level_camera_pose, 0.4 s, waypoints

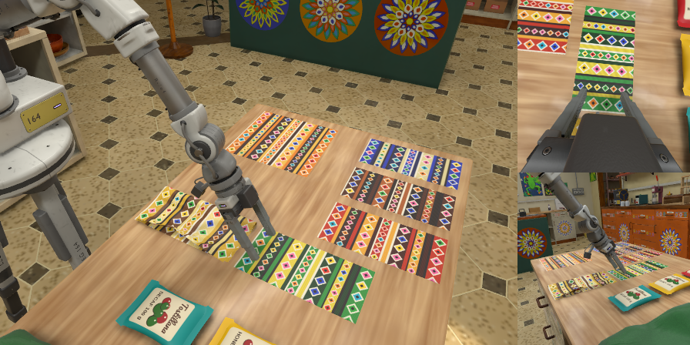R 9 618 535, 44 87 -24, -48 0 -88, 64. Camera 1368, 0 63 78, 100 0 0
R502654384544587476452500412064

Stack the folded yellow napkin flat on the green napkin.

R491649390549583473453500412044
